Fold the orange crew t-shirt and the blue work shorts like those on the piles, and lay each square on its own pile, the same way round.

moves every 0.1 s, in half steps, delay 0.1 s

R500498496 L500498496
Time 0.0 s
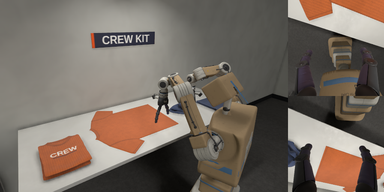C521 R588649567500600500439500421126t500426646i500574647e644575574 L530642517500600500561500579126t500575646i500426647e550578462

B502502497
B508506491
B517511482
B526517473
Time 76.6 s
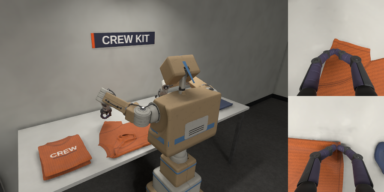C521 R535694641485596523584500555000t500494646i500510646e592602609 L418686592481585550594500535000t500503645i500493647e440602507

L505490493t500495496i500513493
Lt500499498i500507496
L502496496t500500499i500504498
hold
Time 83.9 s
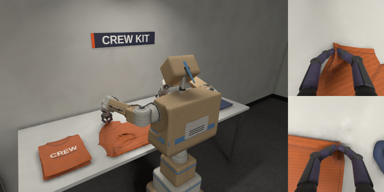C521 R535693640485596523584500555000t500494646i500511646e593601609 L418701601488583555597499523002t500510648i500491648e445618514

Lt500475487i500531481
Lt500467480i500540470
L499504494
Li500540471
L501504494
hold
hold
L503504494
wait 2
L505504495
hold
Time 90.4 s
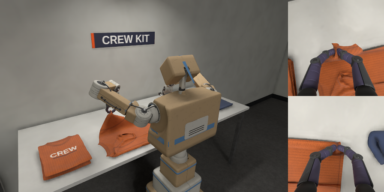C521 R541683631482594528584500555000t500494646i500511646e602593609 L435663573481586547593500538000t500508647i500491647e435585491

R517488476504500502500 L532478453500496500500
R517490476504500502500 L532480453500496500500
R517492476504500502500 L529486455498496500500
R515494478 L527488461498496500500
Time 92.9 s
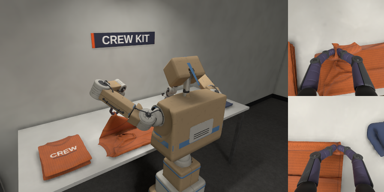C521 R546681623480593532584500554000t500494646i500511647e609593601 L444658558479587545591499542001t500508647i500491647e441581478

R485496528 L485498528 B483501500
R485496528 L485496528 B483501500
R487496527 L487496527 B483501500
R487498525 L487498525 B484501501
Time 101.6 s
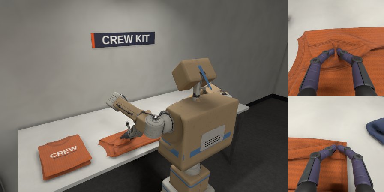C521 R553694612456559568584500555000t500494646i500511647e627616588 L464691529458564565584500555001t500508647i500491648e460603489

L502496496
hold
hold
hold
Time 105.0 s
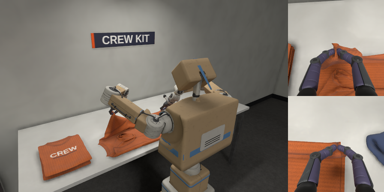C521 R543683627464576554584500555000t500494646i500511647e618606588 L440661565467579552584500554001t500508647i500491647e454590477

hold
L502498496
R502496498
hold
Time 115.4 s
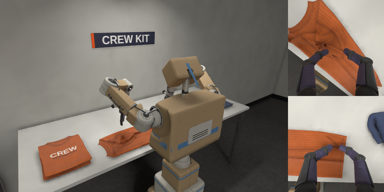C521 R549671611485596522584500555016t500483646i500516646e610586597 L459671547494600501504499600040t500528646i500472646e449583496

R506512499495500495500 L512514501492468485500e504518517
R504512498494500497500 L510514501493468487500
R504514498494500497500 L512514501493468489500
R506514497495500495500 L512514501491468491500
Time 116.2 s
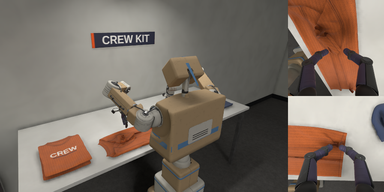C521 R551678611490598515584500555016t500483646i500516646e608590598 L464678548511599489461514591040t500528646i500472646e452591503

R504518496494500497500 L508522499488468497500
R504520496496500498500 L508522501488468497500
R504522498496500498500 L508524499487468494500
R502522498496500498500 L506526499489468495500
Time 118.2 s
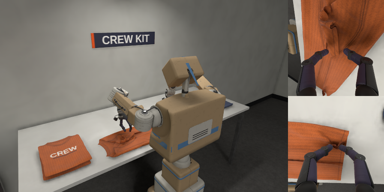C521 R553689611495600507584500555016t500483646i500516646e605597600 L467690549527594480425534556040t500528646i500472646e457603511

R495498507 L503502494
R495500511496500498500 L503506494
R494502513494500497500 L503508494
R494506513493500495500 L503512494
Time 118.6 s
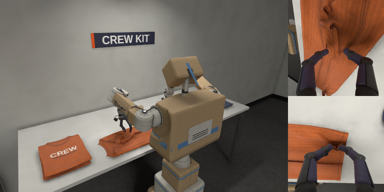C521 R552689614497600505584500555016t500483646i500516646e603597600 L468691549527594480425534556040t500528646i500472646e457604511

R494508513495500495500 L503512492
R497512510495500495500 L503514492
R502514504 L503514492
R504516500498500498500 L503516494
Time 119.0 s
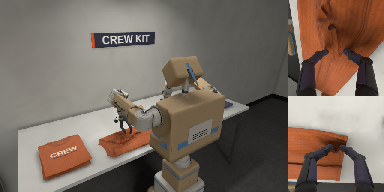C521 R551692616500600500584500555016t500483646i500516646e598599599 L468694548527594480425534556040t500528646i500472646e456605511

R504516500 L503512494
R502516496 L505510495
R505514493 L505506493
R510508487 L507504491
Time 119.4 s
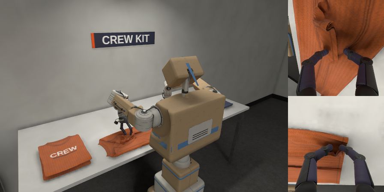C521 R551696616501600500584500555016t500483646i500516646e597601599 L469697548527594480425534556040t500528646i500472646e456608511

R512502483 L507500491
R512498481 L509498489
R512498479 L509496491
R512500481 L509498491
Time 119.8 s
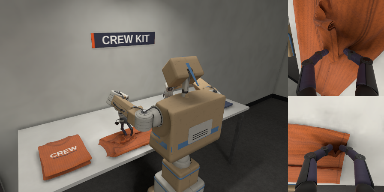C521 R553697614500600500584500555016t500483646i500516646e599602600 L470697547527594480425534556040t500528646i500472646e455608510

R510502481 L509498491
R510504481 L509498489
R510506483 L509496489t500500501
R510506485 L509496489
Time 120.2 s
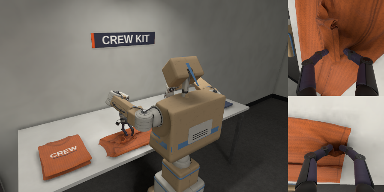C521 R555698610500600500584500555016t500483646i500516646e602602600 L471697546527594480425534556040t500528646i500472646e454608509

R508506487 L509496489
R507506489 L509498491
R505504491 L507498493
hold
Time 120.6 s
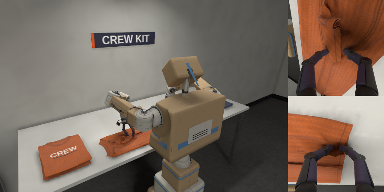C521 R557700608500600500584500555016t500483646i500516646e603603601 L473697544527594480425534556040t500529647i500472646e452608508

Lt500499499
Ri500501500
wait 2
R502494498 L494498503
R502486498 L485496508498500500500
R500472498 L480494512
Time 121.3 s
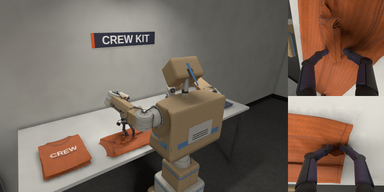C521 R557700608500600500584500555017t500483646i500516646e604603601 L473697544527594480425534556040t500528646i500472646e452608508

R500462498 L480488512
R500456496 L487474509
R500454496 L494462503
R500452496502500502500 L498460498502502502500
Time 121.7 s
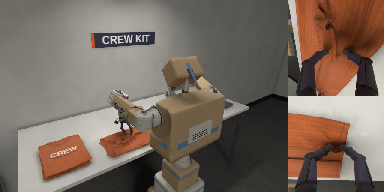C521 R557693608500600500584500555017t500483646i500517646e605599600 L469695547528594479425535556039t500528646i500472646e456607511

R498452496505500505500 L499464494505504505500
R499452492509500507500 L497468490507506507500e486464482
R496454485513500508500e513466491 L496472483509508509500
R492456479515500508500e511472493 L494474479509510509500
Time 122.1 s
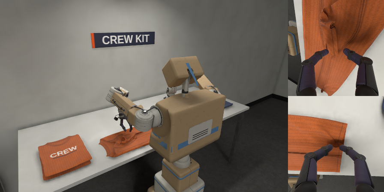C521 R557684607497600504584500555017t500483646i500517646e609594600 L468688547524595481425531559039t500528646i500472646e454600508

R491458475515500508500e507476493 L493476477511510509500
R489462473513500510500e505478493 L493480475509508509500
R487464470511498509500 L493482471509508509500
R486466468511498507500 L492484469509508507500
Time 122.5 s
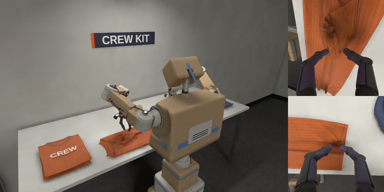C521 R555676603491599514584500555017t500483646i500517646e611588598 L466684544517598487427521566039t500528646i500472646e449595502

R486470466511500507500e486472486 L492488467509508507500
R486472466511500507500e482464482 L492492467507508507500
R487476470509500505500e482468484 L494494469505506507500
R489482477507500505500 L495494477504504504500
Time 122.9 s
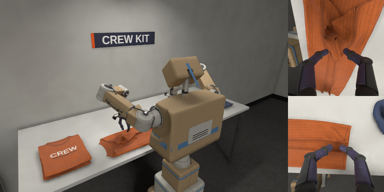C521 R552670597485596522583500555017t500483646i500517646e609582595 L464682538510599492430513571039t500528646i500472646e443592494

R492488483 L496496483504504504500
R497492490502500502500 L499498490
hold
hold
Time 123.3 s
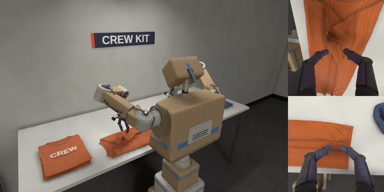C521 R550668594483595526583500555017t500483646i500517646e607579593 L463681534507600495432509573039t500528646i500472646e441591491

hold
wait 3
L502496500
hold
hold
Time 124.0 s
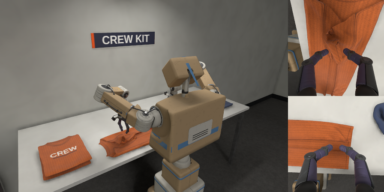C521 R550668594483595526583500555017t500483646i500517646e607579593 L463681534507600494432509573039t500528646i500472646e441591491

L500498498
Lt500495500i500505500
L503502494502502500500t500489500i500511500
L507504491502504502500t500498500i500502500
L510508485504508504500t500493498i500512497
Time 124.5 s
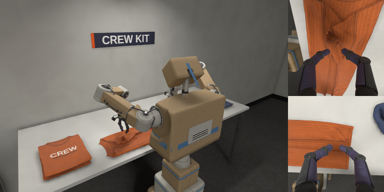C521 R550668594483595526583500555017t500483646i500517646e607579593 L463682534507600495433508573027t500521646i500478646e441591491

L510510483504512504500t500497500i500504500
L510514483505514505500
L508516485505514507500t500501501
L504516486505514507500t500490496i500516494
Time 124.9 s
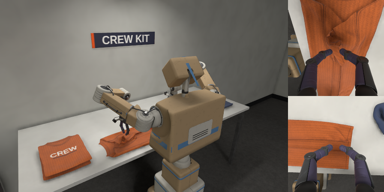C521 R550668594483595526583500555017t500483646i500517646e607579593 L465685531503600497439504579019t500518646i500483646e440592490

L501516490505514505500t500499500i500501500
L495516489t500493498i500509497
L489516489t500505502i500493503
L486514486
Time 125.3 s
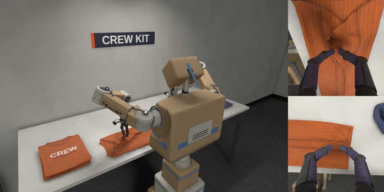C521 R550668594483595526583500555017t500483646i500517646e607579593 L464688529500600500445500583007t500513644i500490644e439594489

L485514488
L487512488
L489514489
L491516491
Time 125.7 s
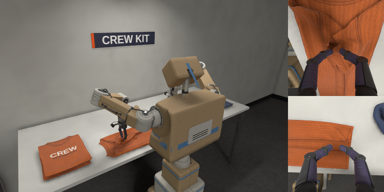C521 R550668594483595526583500555017t500483646i500517646e607579593 L461692527501600500445500583017t500517646i500484646e437596487

L493518493
L495516495
L496514496
L498512496
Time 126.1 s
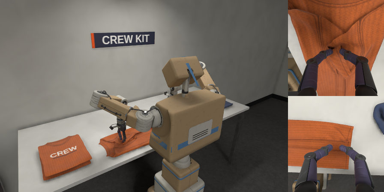C521 R550668594483595526583500555017t500483646i500517646e607579593 L460696526501600500445500583017t500517646i500484646e436599486

L500508498
L500504498
hold
hold
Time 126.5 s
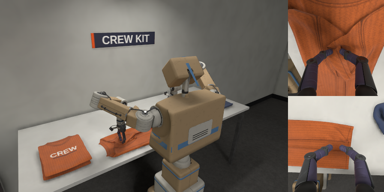C521 R550668594483595526583500555017t500483646i500517646e607579593 L459698526500600500445500583017t500517646i500484646e436600486

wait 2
L502500498i500499501
hold
L502502498
hold
L502502498
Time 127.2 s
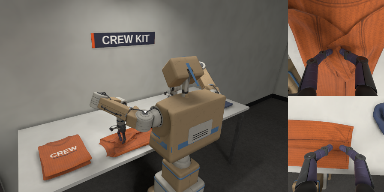C521 R550668594483595526583500555017t500483646i500517646e607579593 L459698526501600500445500583018t500517646i500483647e436601486

hold
L500502498t500500501
Li500499500
hold
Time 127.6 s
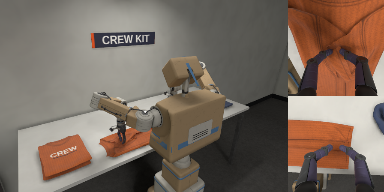C521 R550668594483595526583500555017t500483646i500517646e607579593 L459699526501600500445500583017t500517646i500483647e436601486

Li500499499
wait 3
L502490498500502502500i500500501
L502480498
L502470498
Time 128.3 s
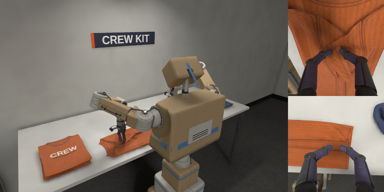C521 R550668594483595526583500555017t500483646i500517646e607579593 L459698526500600500445500584018t500517646i500483646e436601486

L502462498
L502458500
L502458500
L502458502
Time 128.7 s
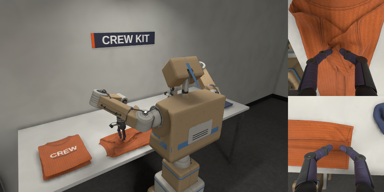C521 R550668594483595526583500555017t500483646i500517646e607579593 L459691526500600500445500584018t500517647i500483647e436597485

L500458504
L499462506
L497466506
L499474506
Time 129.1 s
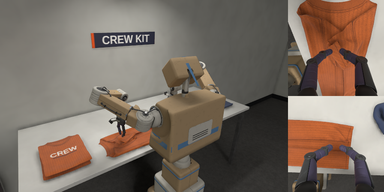C521 R550668594483595526583500555017t500483646i500517646e607579593 L459683527500600500445500584018t500517647i500483647e437592483

L500480504
hold
hold
L500498498
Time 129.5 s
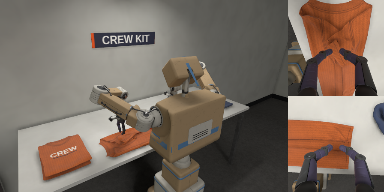C521 R550668594483595526583500555017t500483646i500517646e607579593 L459680528500600500445500584018t500517647i500483647e437590483

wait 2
B501500494
B501499484
B502499473
B503499462
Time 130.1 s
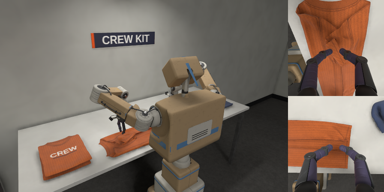C521 R553668595484595526585500553017t500483646i500517646e609579593 L460680531500600500448500585018t500517647i500483647e437590486

B503498450
B504498440
B505498431
B505497427
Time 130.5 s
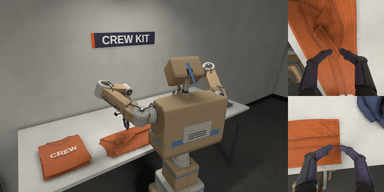C521 R569668596488595528592500540017t500483646i500517646e623579587 L467680547500600500461500592018t500517647i500483647e438590504

B505496421
B505497417
B505497417
B506497415
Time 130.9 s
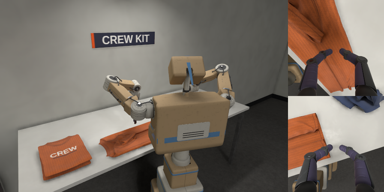C521 R593668594494595530598500518017t500483646i500517646e643579574 L484680569500600500482500598018t500517647i500483647e445590533

B506497418
B505497424
B505497428
B504497435
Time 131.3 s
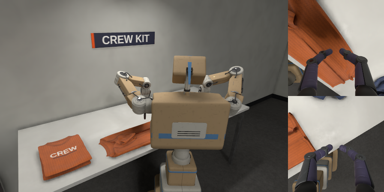C521 R617668587501595531600500496017t500483646i500517646e661579555 L505680587500600500505500600018t500517647i500483647e459590561

B503498445
B503499455
B503499466
B502499478
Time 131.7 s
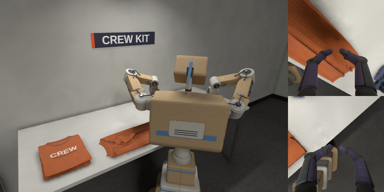C521 R632668579506595530598500481017t500483646i500517646e671579539 L520680596499600500520500598018t500517647i500483647e473590578

B500499490
hold
hold
hold
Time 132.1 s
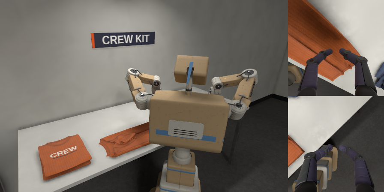C521 R634668577507595530598500478017t500483646i500517646e673579535 L524680597500600500523500597018t500517647i500483647e477590582

hold
hold
hold
R498498496500508502500t500489500i500511500 L502498498500502500500t500510500i500490500
R495498495499516506500 L504498498502504500500t500511500i500489500
